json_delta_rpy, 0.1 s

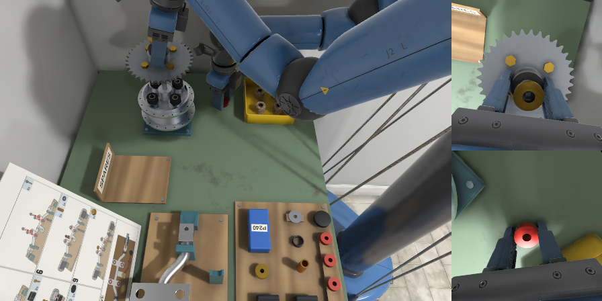R 466 -81 14, 0 0 -100, -20 -98 0, 35. L 585 22 225, 24 5 -97, 33 -95 3, 48. Base. Camera 273 512 676, 16 -54 -83, -94 -33 4

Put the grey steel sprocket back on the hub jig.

{"right": {"grip": 0.29}, "left": {"position": {"x": 0.0, "y": 0.3, "z": -1.5}, "grip": 0.39}}
